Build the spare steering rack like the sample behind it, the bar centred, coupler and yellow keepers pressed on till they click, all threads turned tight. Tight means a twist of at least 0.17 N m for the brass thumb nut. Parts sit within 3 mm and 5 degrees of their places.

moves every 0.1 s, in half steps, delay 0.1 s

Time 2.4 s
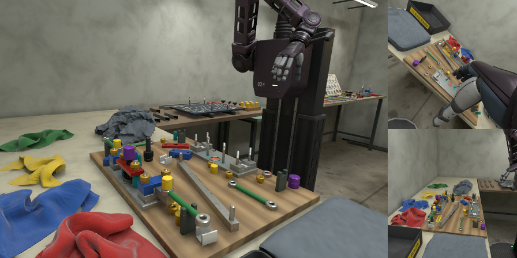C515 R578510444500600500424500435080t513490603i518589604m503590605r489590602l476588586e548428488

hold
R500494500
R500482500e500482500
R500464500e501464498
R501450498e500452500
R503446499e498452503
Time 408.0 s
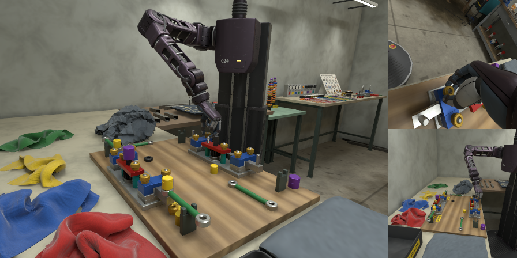C515 R515561456481598507591520465014t512525605i521552605m505552605r492533549l482533544e462468485

R501498498500572500500
R501500498500588500500
R499500497499610502500t504517495r500501499l500501499
R499498497499626502500
R497498498499630502500
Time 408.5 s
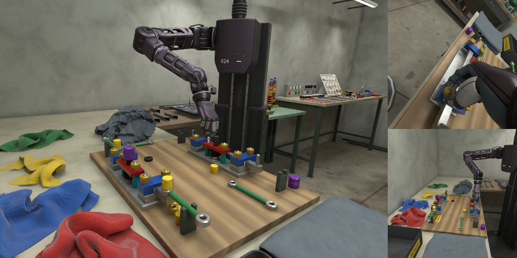C515 R515561456491598518544520412014t512525605i521552605m505552605r492535548l482535543e455480493

R498500499500632500500e528536482
R497500501500630500500r499501499e550486449
R498498499499596502500i498493497e546466448
R500498500499548502500
hold
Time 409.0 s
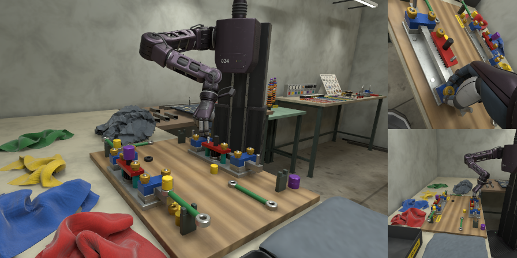C515 R515561456510598517454520413014t511525605i520552605m505552605r491536547l482535542e461486488

R500498500501502503500
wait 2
Rt503511497i499495499m500496499
Rt501503500i500499500m500499500
Rt500498500i500502500m500501500
Rt500497500i500504500m500504500
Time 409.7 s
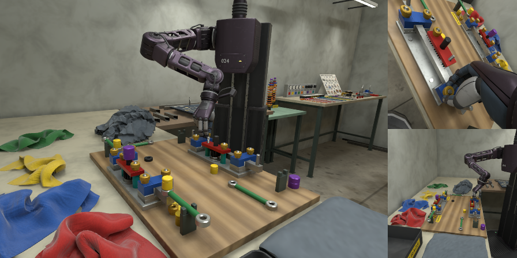C515 R515561456510598517452519415016t512524605i520553605m506552606r491536547l482535542e462486487

Rt500495500i500506500m500506500r500500501l500500501
Rt501496499i500504500r500499503l500499503
Rt501498499r501497504
Rt500500499r500499505l500499503
R502492501t500501500e499488497
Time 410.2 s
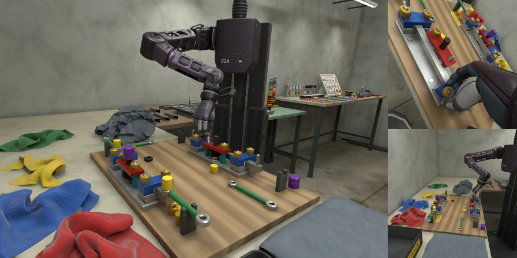C515 R514561456509598517452519415027t513519604i520558605m506558606r491534549l481534545e462486487

R500468500r500499503l501498503e502454489
R485450498500492500500r500500502e490424496
R444456492496474502500r500500502l501499502e460424527
R405478486493456503500
R380504490492444502500r500500501l500500501
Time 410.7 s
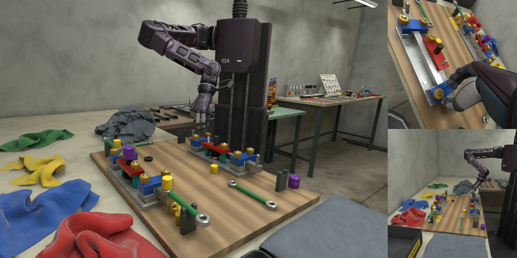C515 R510554455508598517458518411026t513520604i520558605m506559606r492534554l482532548e459474488

R368522494489438503500r500500501l500500501
R364532504487434502500
R370532509487434502500
R386530517491440499500
R402528522492446498500e473506559
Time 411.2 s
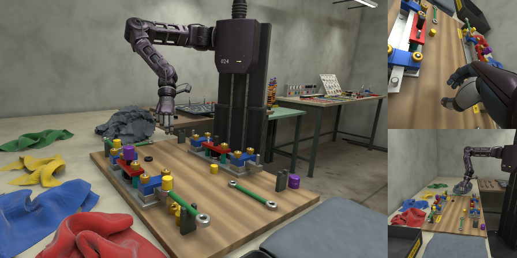C515 R475560454499600509513509401026t513520604i520558605m506559606r492534555l482532550e440469514

R424522521492456498500e475522555
R444512515492470498500
R461508509494480501500
R471504506496486502500e491514523
R479508508500484500500
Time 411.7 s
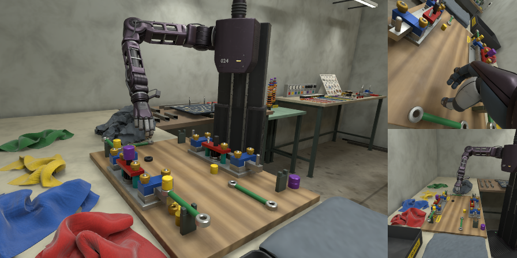C515 R459564458499600503539503408026t513520604i520558605m506559606r492534555l482532550e438468518

R479506515499482497500
R474500515497482498500
R477506511497486498500
R478506510498486499500
R477514511498484499500
